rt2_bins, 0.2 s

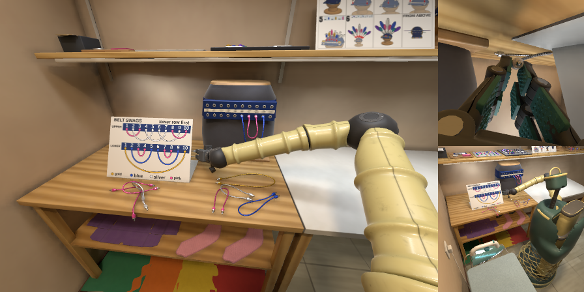R 861 -20 860, 85 35 -39, -27 93 23, 12. Head -9 28. Camera 140 -15 1290, 87 -14 -47, -16 -99 0

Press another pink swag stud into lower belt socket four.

0 103 119 130 131 134 127 255 128 128
